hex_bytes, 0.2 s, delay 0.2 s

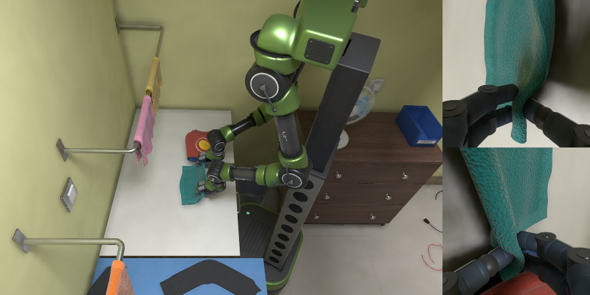R -41 1229 1022, -55 81 20, -83 -56 -1, 1, tips 0 -10 143, 12 8 145, -12 8 145. L -37 1230 842, -56 81 20, 83 56 1, 0, tips 0 10 143, 12 -6 145, -12 -6 145. Base. Camera 2075, 3 73 68, 100 -5 0

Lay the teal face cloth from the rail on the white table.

808782831809807804FFF8008008008008008008008008007F087982D7EE7EE808FFF800800800800800800800800800800800800
